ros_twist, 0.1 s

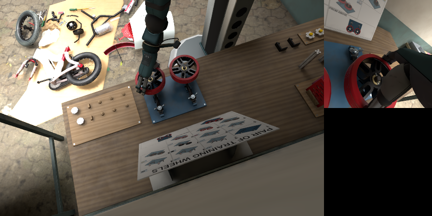R 491 403 96, 4 1 -100, 73 68 4, 96, tips 16 -21 118, 22 114 119, 4 112 121. Base. Camera 523 808 825, -5 -35 -94, -94 33 -7

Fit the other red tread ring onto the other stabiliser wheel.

twist: {linear: {x: 0.001, y: 0.001, z: -0.021}, angular: {x: 0.00, y: 0.00, z: 0.00}}
gripper: {position: 0.096}
thumb: {thumb_x: 0.000, thumb_y: 0.041, thumb_z: 0.000}
index: {index_x: -0.001, index_y: -0.025, index_z: 0.000}
middle: {middle_x: 0.000, middle_y: -0.013, middle_z: 0.000}
cmd_vel: {linear: {x: 0.000, y: 0.000}, angular: {z: 0.00}}
